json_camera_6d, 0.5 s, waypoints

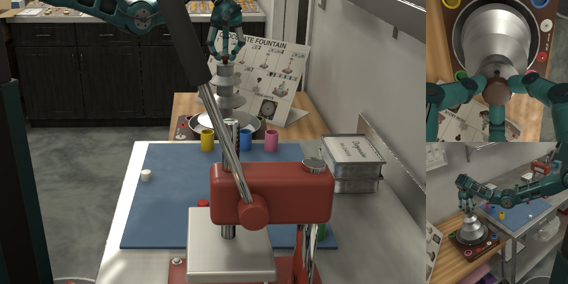R 37 -262 1432, -1 90 43, -85 -23 47, 25, tips 0 -21 153, 18 11 152, -17 10 152. Base. Camera 1458, 0 -90 -43
{"arm": {"position": [0.037, -0.262, 1.432], "rotation": [-0.523, 0.360, -0.772, -0.852, -0.232, 0.469], "gripper": 0.025, "thumb": [0.000, -0.021, 0.153], "index": [0.018, 0.011, 0.152], "middle": [-0.017, 0.010, 0.152]}, "base": [0.000, 0.000, 0.000]}

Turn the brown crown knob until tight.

{"arm": {"position": [0.037, -0.262, 1.431], "rotation": [-0.949, 0.132, -0.287, -0.316, -0.407, 0.857], "gripper": 0.009, "thumb": [0.000, 0.001, 0.141], "index": [-0.007, -0.004, 0.136], "middle": [0.006, -0.004, 0.136]}, "base": [0.000, 0.000, 0.000]}
